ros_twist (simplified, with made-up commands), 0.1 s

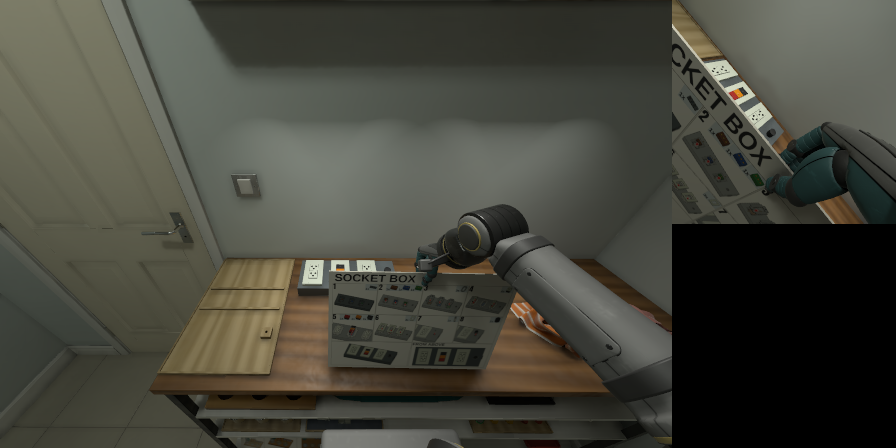R 362 -37 299, -9 -1 -100, 99 6 -9, 0, tips 14 34 104, 21 44 105, 6 43 105. Base. Camera 27 158 677, 82 0 -57, 0 -100 0

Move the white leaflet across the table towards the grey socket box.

twist: {linear: {x: 0.014, y: 0.135, z: -0.009}, angular: {x: 0.02, y: 0.00, z: 0.03}}
gripper: {position: 0.000}
thumb: {thumb_x: 0.000, thumb_y: 0.000, thumb_z: 0.000}
index: {index_x: 0.000, index_y: 0.000, index_z: 0.000}
middle: {middle_x: 0.000, middle_y: 0.000, middle_z: 0.000}
cmd_vel: {linear: {x: 0.000, y: 0.000}, angular: {z: 0.00}}
